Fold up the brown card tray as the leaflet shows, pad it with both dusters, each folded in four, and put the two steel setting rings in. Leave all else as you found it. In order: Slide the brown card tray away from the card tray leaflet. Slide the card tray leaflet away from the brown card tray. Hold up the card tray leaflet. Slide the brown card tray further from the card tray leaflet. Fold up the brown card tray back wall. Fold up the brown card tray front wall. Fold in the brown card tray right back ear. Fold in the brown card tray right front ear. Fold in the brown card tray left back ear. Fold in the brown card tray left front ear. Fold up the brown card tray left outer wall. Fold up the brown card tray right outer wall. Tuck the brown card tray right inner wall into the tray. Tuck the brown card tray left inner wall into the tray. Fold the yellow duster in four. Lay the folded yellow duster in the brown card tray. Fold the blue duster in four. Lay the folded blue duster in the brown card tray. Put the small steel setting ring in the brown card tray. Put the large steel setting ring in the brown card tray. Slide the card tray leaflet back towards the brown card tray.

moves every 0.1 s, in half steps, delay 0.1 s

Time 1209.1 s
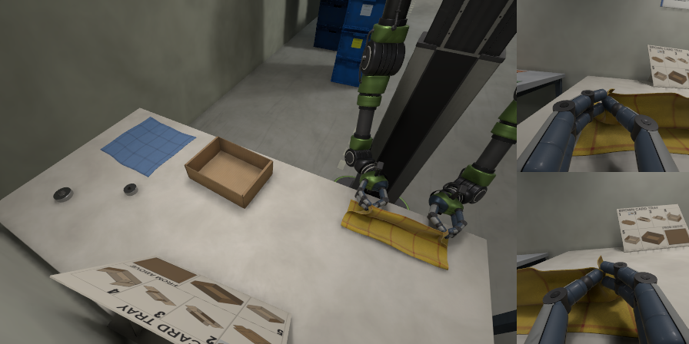C549 R585662348457492410410500543000t500491644i512505645m488504645e596585436 L634662325452491413412500548000t500507647i512497647m488497648e691586389

R507498515505492496500t500500499i500503500m500504501 L510498512506500498500t500494497i500501499m500502498
R507498517509492495500t500491501i500511501m500512502 L512498513509500495500t500508499i500489500m500489499
R511496522511492494500t500494502i500508501m500509502 L516496516511500494500t500501499i500497500m500497499
R513492529513490494500t500490502i500511501m500511501 L517494522513500494500t500510499i500489499m500490499
R516490537513490494500t500495500i500505500m500505500 L521492527513500494500t500503500i500496500m500496500
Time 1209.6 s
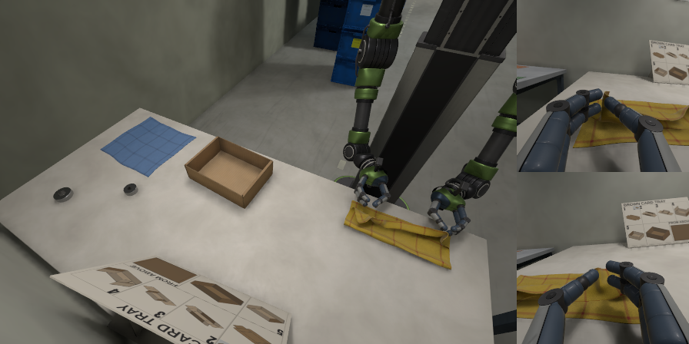C549 R587661351461498408408500539012t500485645i512514646m488514647e597586447 L636662328452497412412500548003t500511646i512491647m488491647e695585397

R515490539515490495500t500494500i500506500m500506500 L521490527513500494500t500511500i500489500m500489500
R513490536515492495500t500497500i500503500m500503500 L520490523512500492500t500504500i500496500m500496500
R510488531513492494500t500495500i500505500m500505500 L516488518514500491500t500509500i500491500m500491500
R505488523515492493500 L512488511514500491500t500503500i500496500m500496500
R497486518520494491500t500496500i500505500m500504500 L508486506520500490500t500506500i500493500m500493500
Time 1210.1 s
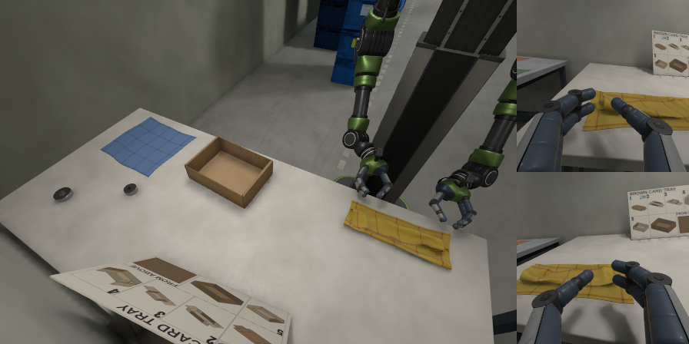C549 R590660359468510406405500532027t500477646i512521647m488521647e600584465 L640660333452509413412500548025t500522645i512480647m488480646e700582411

R492482513527498492500t500497500m500504500 L504482501524500488500i500496500m500496500
R487478511528500489500t500497500i500504500m500504500 L504478499527500485500t500505500i500495500m500495500
R485474511530502488500t500496500i500503500m500504500 L501474497529500485500
R481470512530504488500i500503500 L501470496528500483500t500503500i500496500m500496500
R479466513531504490500t500496500i500503500m500503500 L500466494529498485500t500504500i500496500m500496500
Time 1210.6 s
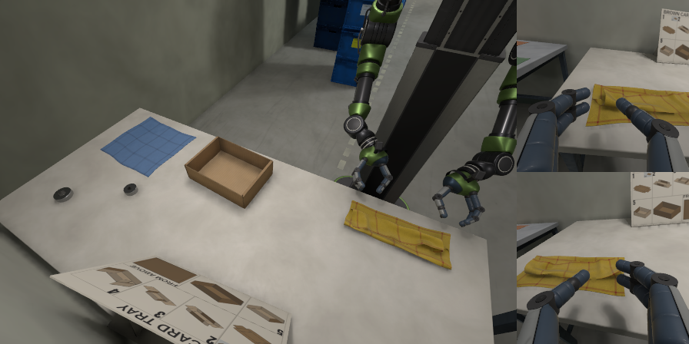C549 R587655362471533410405501531039t500471646i512527647m488528647e607580479 L641656333454532417412500548038t500528646i512473647m488473647e704575425

R477464514531504490500i500503500 L498462494529498485500
R477466514531504490500m500502500 L498464492527500485500
R483476512521502493500 L498474494520500490500
R490488507511502496500 L501488496
R497498503
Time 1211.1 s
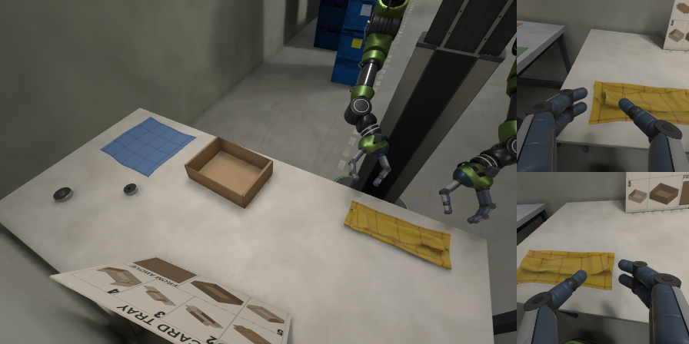C549 R583649365472551419406500533044t500469646i512530647m488530647e613577483 L641650332459550424412500548045t500531646i512470647m488470647e708572430

hold
hold
R503504491513502494500 L495504497513498494500
R507508481525504488500t500501500i500499500m500499500 L490508495525496488500t500499500i500501500m500501500
R506510473536506482500 L487510493536494482500
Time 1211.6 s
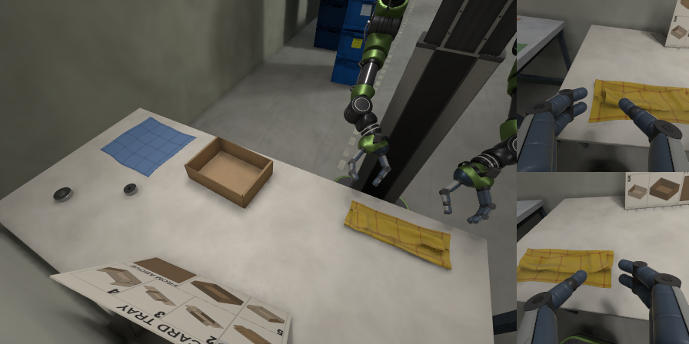C549 R583650364472555421406500534044t500469646i512530647m488530647e613577483 L640651332460554426412499547045t500531646i512470647m488470647e708572429

R506512471538506482500 L487510492538494482500
R506514473540506481500 L487512492538492482500
R507514475540506481500 L487514493539492484500
R505514477540508481500 L489514493541492483500
R504514478540508481500t500501500i500499500m500499500 L490516495541494483500t500499500i500501500m500501500
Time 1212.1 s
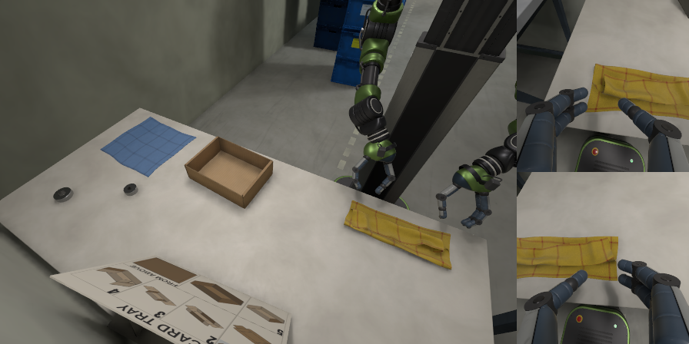C549 R585654358479580444408502539043t500469646i512529647m488529647e605582474 L638654330473579445409498542043t500530646i512471647m488471647e710576421

R502516480540508481500 L491516492540494481500
R502518480540506481500 L491516492540492481500
R503518482540506481500t500501500i500499500 L491516492540492481500t500499500
R503518482538506482500 L492518494541492483500
R501518485538506482500 L492518494541494483500
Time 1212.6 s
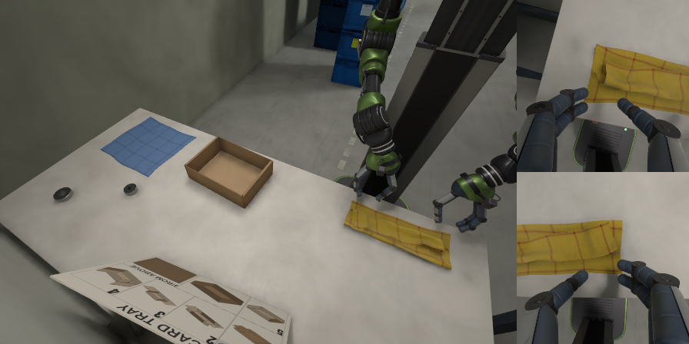C549 R586658354488595472410502544041t500471646i512528647m488528647e600585459 L636658329486595471407498536041t500529646i512472647m488472647e703581410

R500518487541506483500t500501500i500499500m500499500 L494518494540494481500t500499500i500501500
R499518490541506483500 L494518494540494481500m500501500
R497518490539506484500 L496520493537494484500
R498520494525504488500 L496520495526496490500
R499520496 L499520496513498494500
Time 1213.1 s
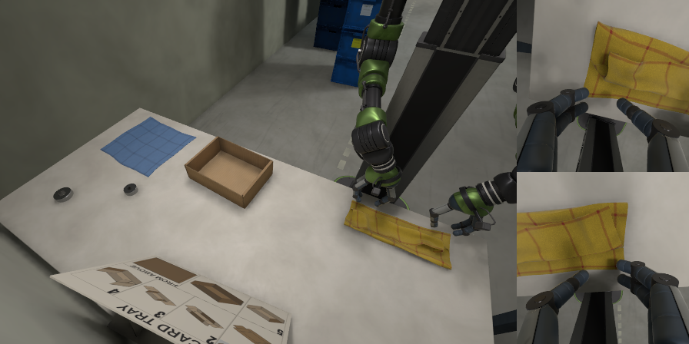C549 R586663352500600500413500549039t500471646i512527647m488528647e595586441 L635663328499600498405499532039t500528646i512472647m488472647e694585396

R500520500 L498520501
R498522501 L501520502
R498522501500500500500 L499522503
R497524499 L499524498
R499526498 L497526497
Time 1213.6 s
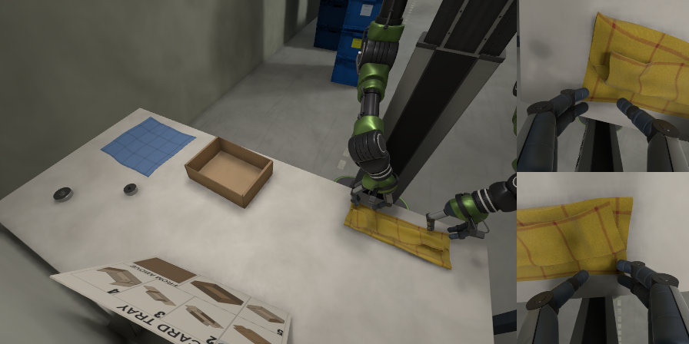C549 R585668352501600501413500549039t500471646i512527647m488528647e594586438 L635668328500600500405500532039t500528646i512472647m488472647e693585393

R500524500 L499524498
R501516502 L500516500
hold
L501504504
R501502502
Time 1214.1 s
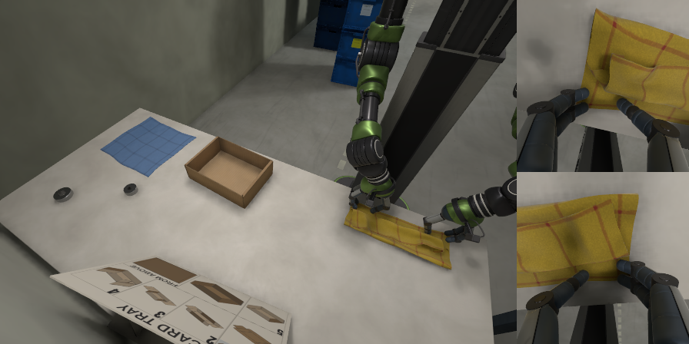C549 R585671352501600501413500549039t500472646i512527647m488528647e594585437 L634671327500600499405500532039t500528645i512473647m488473646e692586392

hold
hold
Rt500506499i500496499m500496499 Lt500495499i500504499m500504499
Rt500511497i500492498m500492498 Lt500490497i500508498m500508498
R502502499t500514496i500490498m500489498 Lt500486496i500510498m500510498
Rt500510497 L501502502
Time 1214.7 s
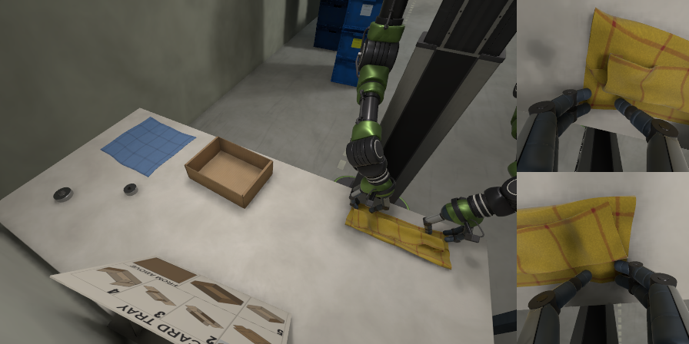C549 R585671352501600501413500549023t500481643i512521645m488521645e594585437 L634671327500600499405500532024t500520643i512479645m488479645e692586392

Rt500503500i500496500m500496500 Lt500495500m500504500
R501498502t500499502 Lt500500502i500502501
Rt500498502i500500501m500501501 Lt500502502i500500501m500500501
R503498501t500496501i500503501m500503501 L499500504t500505501i500498501m500497501
Rt500493501i500505501m500505501 Lt500508502i500495502m500495502
Rt500493501i500506501m500505501 Lt500508502m500495502
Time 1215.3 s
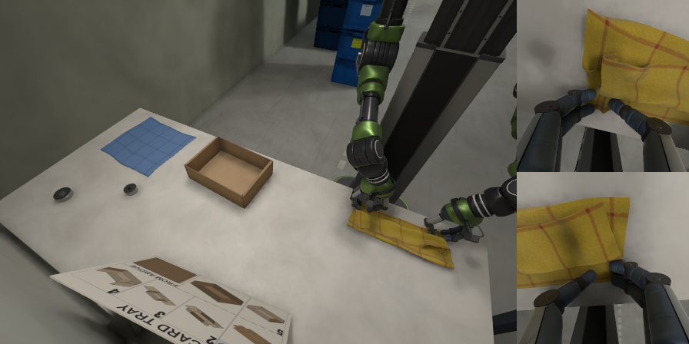C549 R586671352500600501413500549022t500480644i512519645m488519646e594585437 L634671327500600499405500532021t500519644i512481646m488481645e692586392

Rt500495501i500505501m500504501 Lt500506502i500495502m500495502
Ri500504501m500503501 Lt500505501i500495501m500495501
Rt500501500i500500501m500499500 Lt500502501i500497501m500498501
Rt500507498i500495499m500495499 L501504502t500501501
Rt500511497i500492498m500491498 Lt500498500i500502500m500502500
Rt500511496i500491497m500491497 Lt500493498i500506499m500506499
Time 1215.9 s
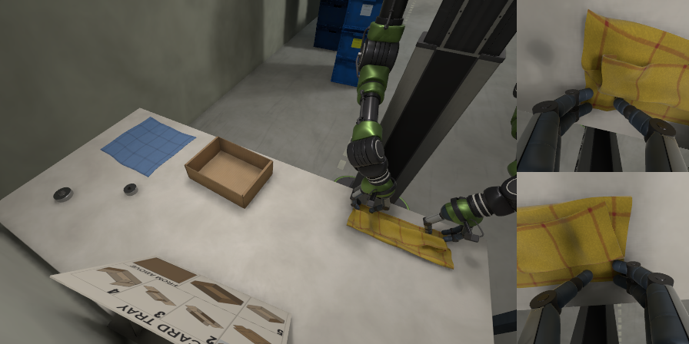C549 R586671352500600501413500549025t500478644i512521646m488521646e594585437 L634671327500600499405500532029t500524646i512478647m488478647e692586392

R502498499t500508498i500492498m500492498 L501504502t500489496i500510497m500509497
Rt500494503i500504502m500505502 Lt500488496i500510497m500510497
Rt500491504 L499502504i500507498
Lt500497500i500503500m500503500
Lt500501502i500500501m500500501
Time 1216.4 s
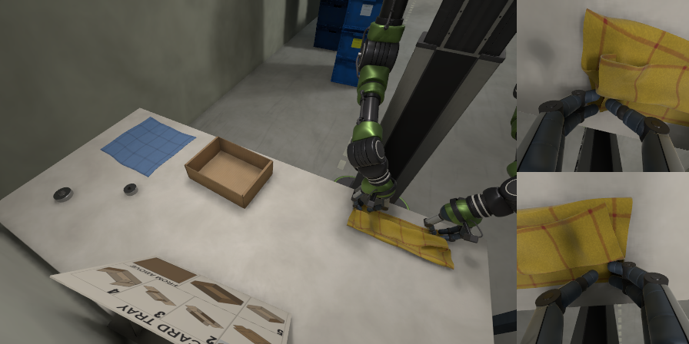C549 R586671351501600501413500549019t500482645i512517646m488517646e594585437 L634672328500600500405500532005t500510641i512489644m488489644e692586392

L501498502t500503502m500498501
R503500501t500502500i500499500m500499500 Li500498501m500498501
Rt500507498i500495499m500495499 Lt500504502i500497502m500497502
Rt500511496i500492497m500491497 L498500501t500505502i500495502m500496502
Rt500511496i500491497m500490497 Lt500506502i500495502m500496502
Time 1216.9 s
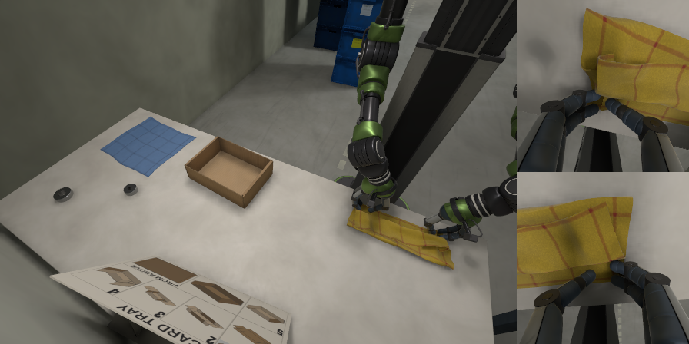C549 R586671351501600501413500549015t500484644i512516646m488516646e594585437 L634671328500600500405500532009t500513644i512488645m488487645e692586392

Rt500506498i500494499m500494499 Lt500506502i500495501m500495501
Rt500492504i500505503m500506503 Lt500505502i500495501m500495501
Rt500492504i500505503m500506503 Lt500500501i500501500m500500501
R502500499 Lt500495498i500505499m500505499
Lt500490496i500509497m500509497
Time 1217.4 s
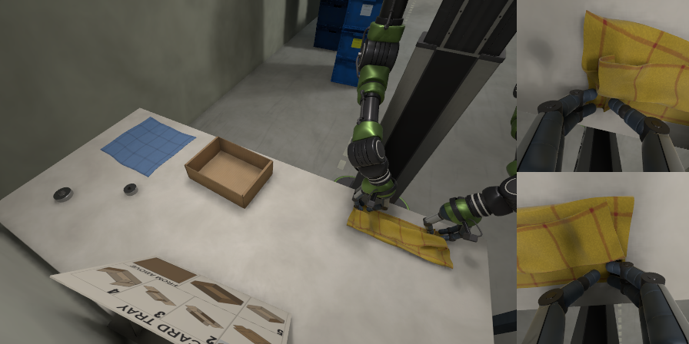C549 R586671351501600501413500549012t500485645i512514646m488514646e594585437 L633671328500600500405500532014t500515645i512485646m488485646e692586392

R503500501i500502501 L501502502t500491496i500508497m500508497
Rt500498501 Lt500496499i500504499m500504499
Lt500501501i500500501m500500501
Lt500502502i500499502
Rt500504500i500496500m500495500 L501500502t500498500i500502500m500502500
R503500501 L499500503t500494498i500506498m500505498
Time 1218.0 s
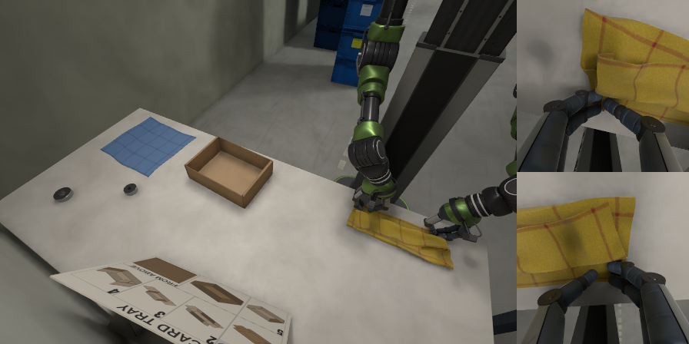C549 R586671351500600501413500549013t500485645i512514646m488514647e594585437 L633671328500600500405500532001t500509643i512491645m488491645e692586392

Rt500505500i500495500m500495500 Lt500493497i500506498m500506498
Rt500505500i500495500m500495500
Rt500505500i500495500m500495500 Li500505498
Rt500506500i500495500m500495500 Lt500494498m500505499
Rt500506500i500495500m500495500
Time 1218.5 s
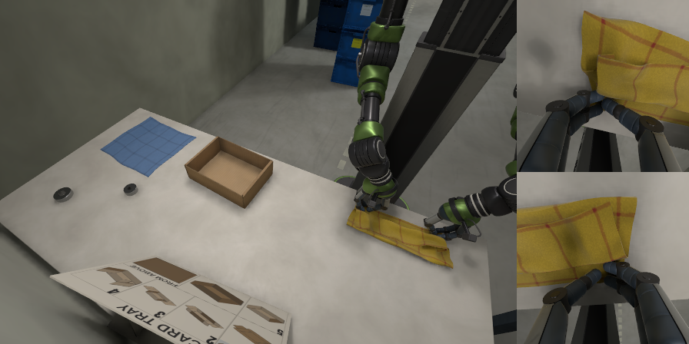C549 R587671351501600501413500549000t500490646i512507647m488507647e594585437 L633671328500600500405500532000t500507642i512494644m488494644e692586392

Rt500506500i500495500m500495500
Rt500502499i500497500m500497500 Lt500493497i500505498m500505498
Rt500508497i500495498m500495498
Rt500513494i500492496m500491496
Rt500516492i500490495m500489495
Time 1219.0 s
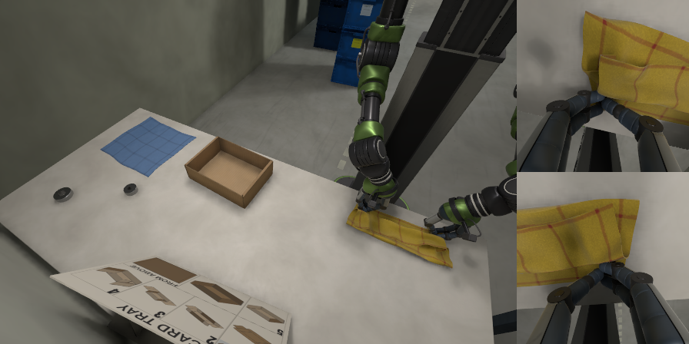C549 R587671351501600501413500549000t500494646i512503647m488503647e594585437 L633671328500600500405500532000t500507643i512494644m488494645e692586392

hold
R502500499m500490495 L499500503
hold
hold
R501496502 L500498500
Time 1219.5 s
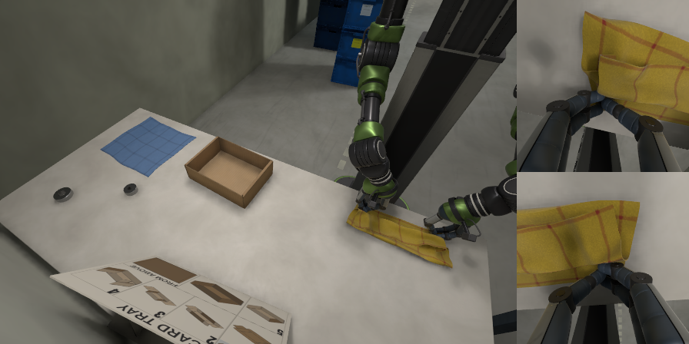C549 R587671351501600501413500549000t500496645i512502646m488501646e594585437 L633671328500600500405500532000t500507643i512494644m488494645e692586392

R500488500498500501500 L500490500500502500500
R500480500 L497482499498504501500
R499472498497500503500 L497474497496506501500
R500470500497500503500 L497468497496506501500
R500466500497500503500 L496464495496506501500
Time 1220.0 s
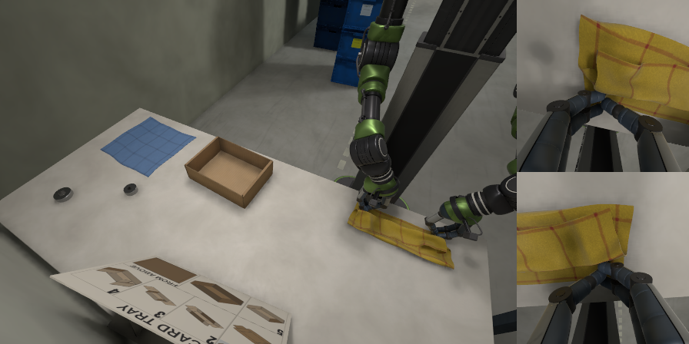C549 R587668350500600500413500549000t500496645i512502646m488501646e594586439 L632668327499600498406500534000t500506642i512495644m488494645e692586392

R498466501496500501500 L496464495496506501500
R497466499496500501500 L496466495496508501500
R497468499496500501500 L496470495496506501500
R499472498t500499500i500502500m500503500 L497474497496506501500
R500480500498500501500t500498500i500503500 L497480499
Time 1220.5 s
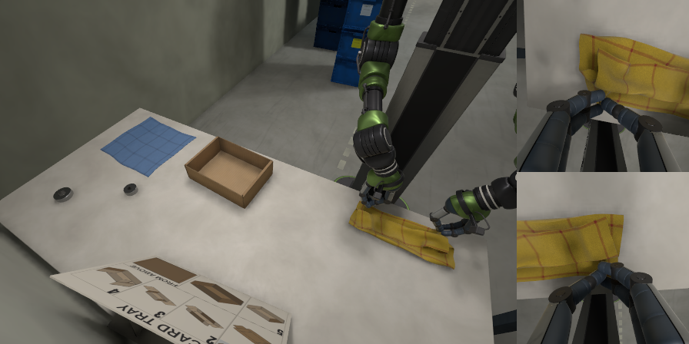C549 R586660350498600497413500549000t500496645i512502646m488501646e595586441 L631661326498600496408500538000t500506642i512495644m488494645e693585393

Rt500499500i500502500 L498488501
Rt500502499i500499499m500499499
R501498502t500504499i500497499m500498499
hold
Ri500498500
Rt500502499
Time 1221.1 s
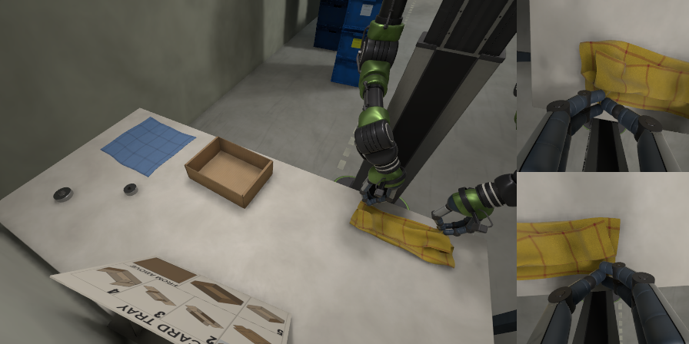C549 R586659350498600497413500549000t500495645i512504647m488504647e595586442 L631659326498600495408500539000t500506642i512495644m488494645e693585393

Ri500499500m500499500
L501498502
hold
hold
hold
hold
R501498504
hold
hold
hold
hold
hold
L501498502
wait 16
R504500501500502500500t500501500
R508502499502504499500t500499500i500501500m500501500
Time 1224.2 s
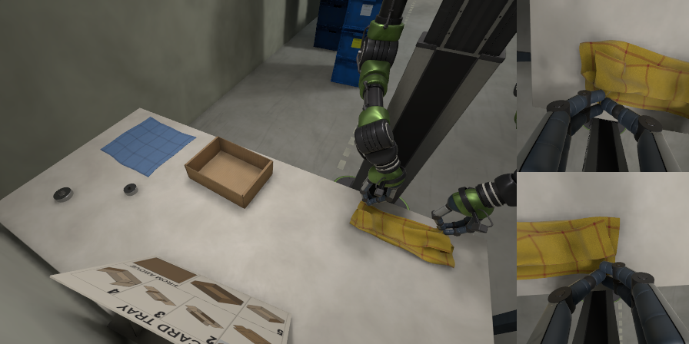C549 R586659350498600497413500549000t500495645i512504647m488504647e595586442 L631659326498600495408500539000t500506642i512495644m488494645e693585393

R513502500502504499500t500492500i500508500m500508500
R515504500502504499500t500496500i500504500m500504500
R513504500502504499500t500489500i500511500m500511500
R513506500502504499500t500496500i500504500m500504500
R512506498501504497500t500489500i500511500m500511500
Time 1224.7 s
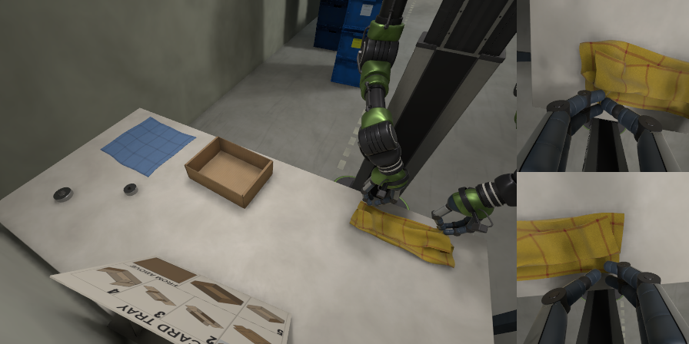C549 R589660350499600499414500551008t500487645i512512647m488512646e595586442 L631659326498600495408500539000t500506642i512495644m488494645e693585393

R513506500501504497500t500497500i500504500m500504500
R513508500502504499500t500491500i500510500m500510500
R513510502503504501500t500497500i500504500m500504500
R513512500503504501500t500492500i500508500m500508500
R513512500t500496500i500504500m500504500
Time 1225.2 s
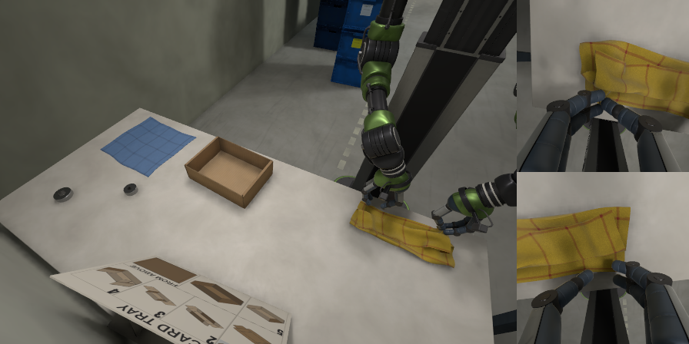C549 R592662350499600500416499554029t500477646i512522647m488522647e595586441 L631659326498600495408500539000t500506642i512495644m488494645e693585393

R513514500502502499500t500492500i500508500m500508500
R511516501502504499500t500497500i500504500m500504500
R509516501t500493500i500507500m500507500
R507516502503502501500t500496500i500504500m500503500
R504518501t500495500i500505500m500505500
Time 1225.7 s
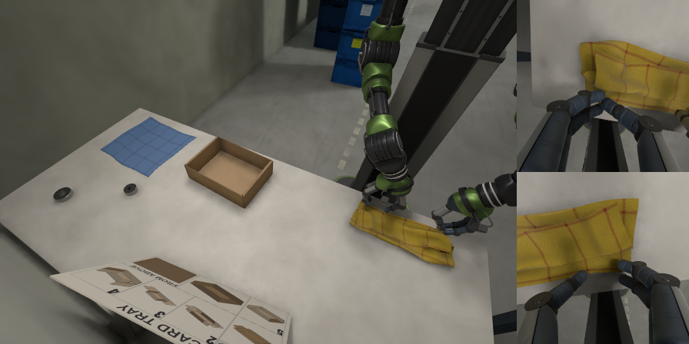C549 R594665349499600502417498556046t500468646i512531647m488531647e595586440 L631659326498600495408500539000t500506642i512495644m488494645e693585393

R503522501
R500522500t500496500i500504500m500504500
R501524502t500496500i500504500m500504500
R501520502
R501516504
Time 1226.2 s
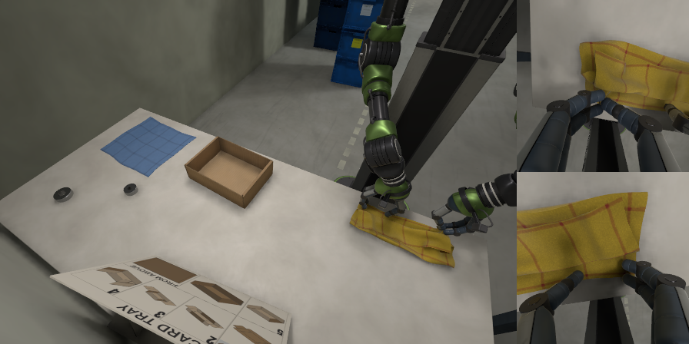C549 R594670349499600503417497556056t500463646i512536647m488536647e595586438 L631659326498600495408500539000t500506642i512495644m488494645e693585393

hold
Rm500501500
R501504502500502500500t500498500
hold
hold
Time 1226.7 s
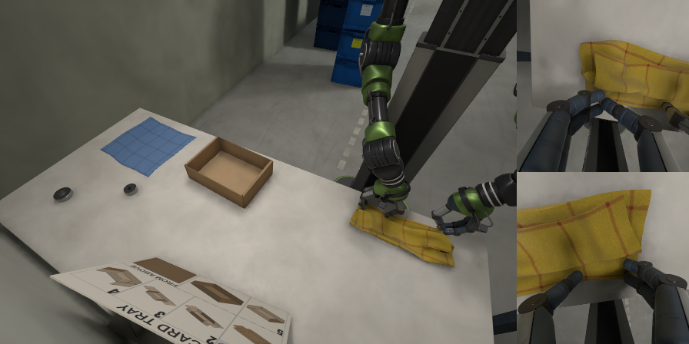C549 R594671349499600502417498556057t500463645i512537647m488537647e595585438 L631659326498600495408500539000t500506642i512495644m488494645e693585393

hold
Rt500500501i500499500m500499500
Rt500505500i500496500m500496500
Rt500510499i500492499m500492499
Rt500513498i500490499m500490499
Ri500492499m500492499
Li500504499
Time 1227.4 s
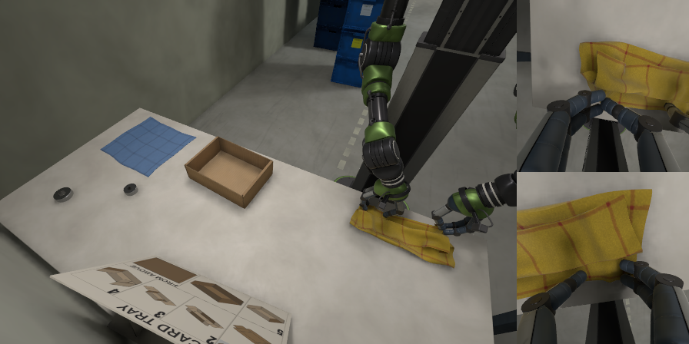C549 R594671349499600502418498557039t500473644i512529646m488529646e595585438 L631659326498600495408500539000t500505642i512496644m488494645e693586393

Rt500502501i500497500m500497500 Lt500495498
Lm500506498
Rt500499501i500499500m500500501
Rt500497501i500502501m500503501 Lt500494498
Rt500494501i500505501m500505501 Li500504499
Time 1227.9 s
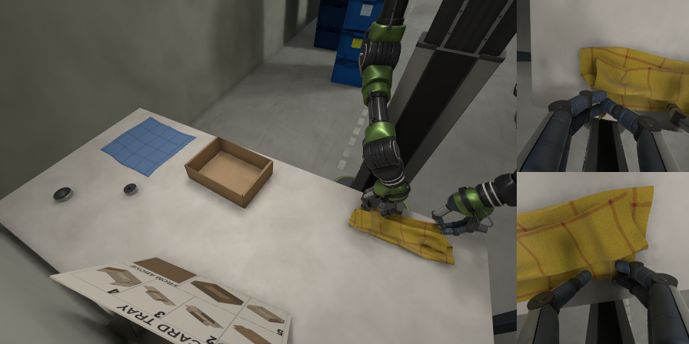C549 R594671349499600502418498557033t500475644i512525646m488526646e595585438 L631659326498600495408500539000t500505642i512497644m488495645e693585393

Rt500493501i500506500m500505500
Rt500493501i500505500 Lm500507497
Rt500493501m500502500 Lt500494497i500505498
Rt500494501
Rt500494501
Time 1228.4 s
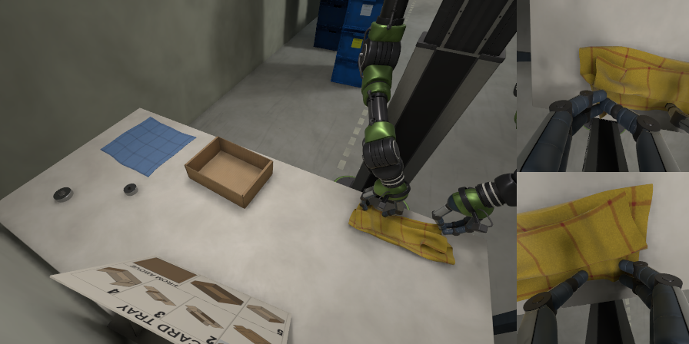C549 R594671349499600502418498557045t500469645i512531646m488531646e595585438 L631659326498600495408500539000t500504642i512497645m488495645e693585393

Rt500501500i500499500m500498500
Rt500508499i500495499m500494499
Rt500513497i500491498m500491498
Rt500513497i500490498m500491498
Rt500510498i500491499m500492499
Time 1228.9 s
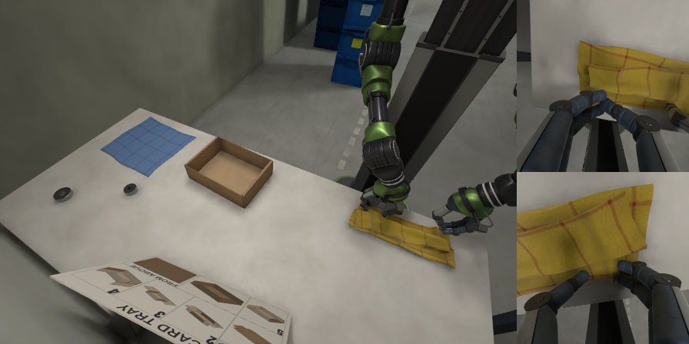C549 R594671349499600502418498557035t500474644i512527645m488526646e595586438 L631659326498600495408500539000t500504642i512497645m488496645e693585393

Rt500505500i500495500
Rt500501501 Lt500499500i500501500m500501500
Rt500499502i500500501m500499501 Lt500503502i500498501m500498501
Rt500498502m500501501 Li500498501
Ri500501501
Rt500498501 Lt500499500i500501500m500501500
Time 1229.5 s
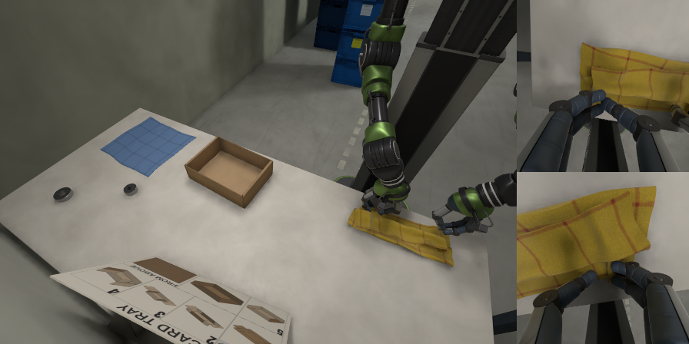C549 R594671349499600502418498557020t500483644i512520646m488519646e595585438 L631659326498600495408500539000t500505644i512496645m488496645e693585393

Rm500501501 Lt500494497i500505498m500505498
Rt500497501i500500501 Lt500491496i500507497m500508497
Lt500494497i500505498m500505498
Lt500501501i500499500m500499500
Rt500497501i500501500m500501500 Lm500499501
Rt500496501i500502500m500502500 Lt500501501
Rt500495501i500503500m500503500
Rt500497501i500501500m500501500 Li500501500
hold
Rt500500501i500499500m500498500
Rt500505499i500495499m500495499
R501500502t500509497i500492498m500492498
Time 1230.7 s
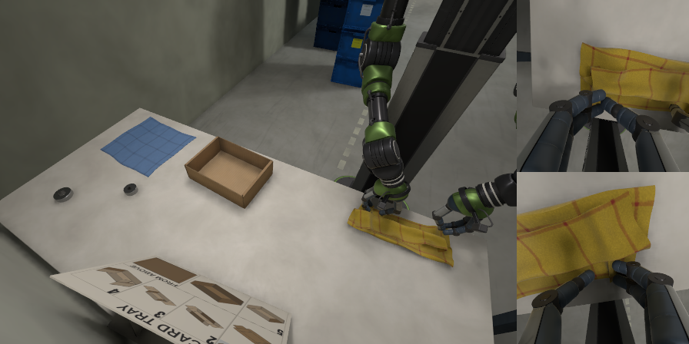C549 R594671349499600502418498557022t500481645i512520646m488520646e595585438 L631659326498600495408500539000t500506644i512495646m488495646e693585393

Rt500510497i500491498m500492498
Rm500493498
Rt500505499i500495499m500495499
Rt500504499i500496499m500496499
Rt500502500i500497500m500498500
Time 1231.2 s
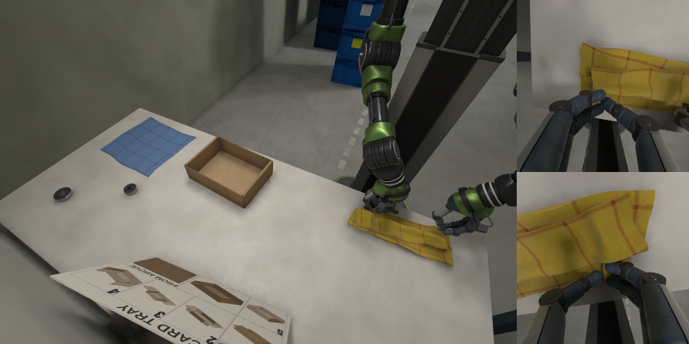C549 R594671349499600502418498557001t500492641i512511644m488510644e595585438 L631659326498600495408500539000t500506644i512495646m488495646e693585393

Rm500498500
hold
Rt500498501i500501500m500501501 L502500506t500501500i500499500m500499500
R501502502t500493503i500505502m500505502 L501500508502498499500t500504501i500496501m500496500
Rt500491504i500507503m500507503 L502502512t500509501i500491501m500491500
Rt500494503i500504502m500504502 L502504512504496499500t500506501i500494501m500494501
Rm500502501 L502506512t500509501i500491501m500491501
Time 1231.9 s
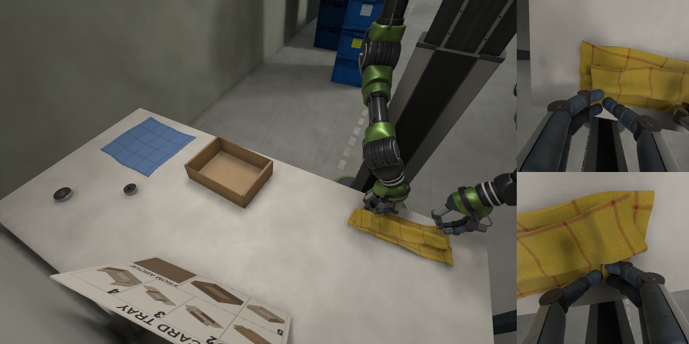C549 R594671349499600502418498557007t500488644i512513645m488512645e595585438 L631659327498600496408500539001t500510645i512492646m488492646e693585393

Rt500501502i500497501m500497501 L501506510504498499500t500504500i500495500m500496500
Rt500503501i500496500m500496500 L501506510502498499500t500507500i500492500m500492500
Rt500504501i500495500m500495500 L501506510502498499500t500503500i500497500m500497500
Rt500505500i500495500m500494500 L501508510501498497500t500507500i500493500m500493500
Rt500504500i500495500m500495500 L501510510501498497500t500504500i500496500m500496500
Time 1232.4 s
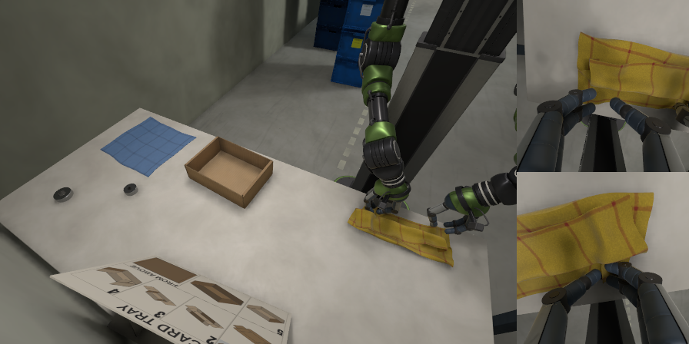C549 R594671349499600502418498557002t500491645i512510647m488510647e595585438 L631661329499600498407500537021t500520646i512482647m488482647e694585394

Rt500504500i500495500m500495500 L501512510501498497500t500507500i500493500m500493500
Rt500505500i500494500m500494500 L501512510t500503500i500497500m500496500
Rt500499500i500494500 L501514510t500506500i500494500m500494500
Rt500500499i500493499m500493499 L501516510501498497500t500503500i500496500m500496500
Rt500507497i500494497m500494497 L501516508t500506500i500494500m500494500
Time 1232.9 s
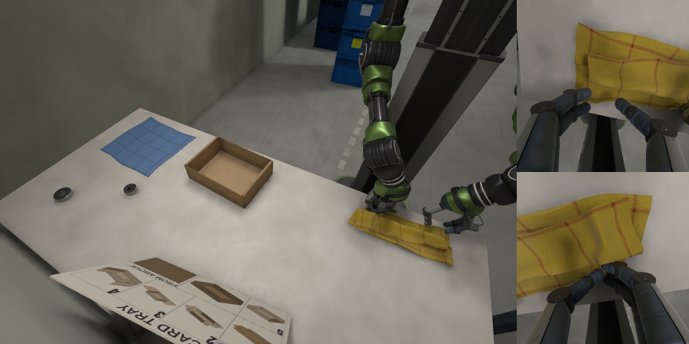C549 R594671349499600502418498557000t500491646i512506648m488505648e595585438 L631664331501600499407501536037t500528646i512474647m488474647e694585394

Rt500513495i500492496m500492496 L499516504t500503500i500497500m500497500
Rt500517492i500489494m500489494 L501518502t500505500i500496500m500495500
Rt500516493 L501522502i500497500
Ri500489495 L501524502t500503500i500496500m500497500
L501524502t500503500i500496500m500497500
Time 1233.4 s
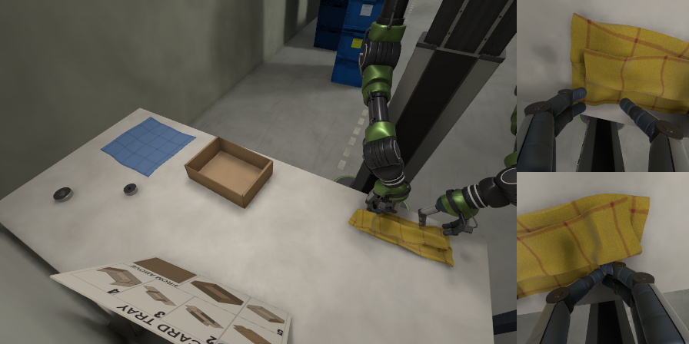C549 R594671349499600502418498557000t500493646i512505647m488504647e595585438 L631668332502600500406502535049t500534646i512468647m488468647e693585393

L501518502
L501514502
hold
hold
Lt500502500
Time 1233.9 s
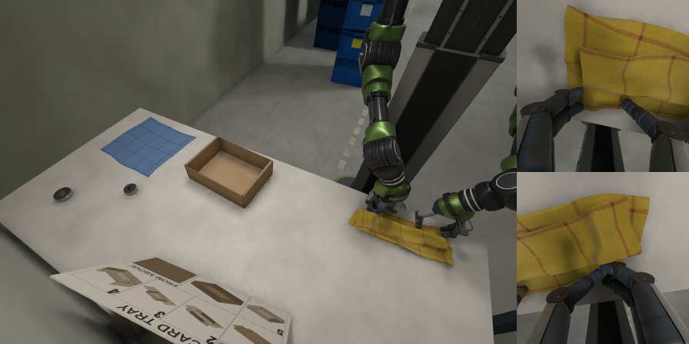C549 R594671349499600502418498557000t500493646i512505647m488504647e595585437 L631671332501600500406501535053t500535645i512465647m488465647e693586392

hold
Lm500499500
hold
Lt500502501
L501506502t500501501i500501500m500501500
Lt500495499i500505499m500504499
L499506503t500490498i500509498m500509498
L497506503t500486497i500511498m500511498
L497504503t500488498i500510499m500510499
L497502503t500491498i500508499m500508499
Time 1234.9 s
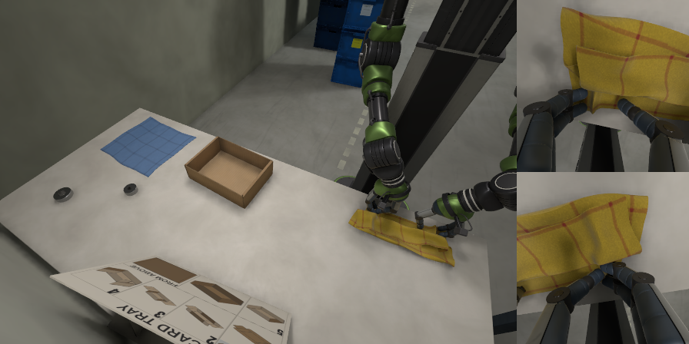C549 R594671349499600502418498557000t500493646i512505647m488504647e595585438 L631671332501600500406501535034t500525643i512474645m488474645e693586392

L497502503t500493500i500507500m500507500
L495502506t500497500i500504500m500504500
L495502506t500499502m500502501
L495502506t500501502i500501501m500500501
L495502506t500502502i500500501
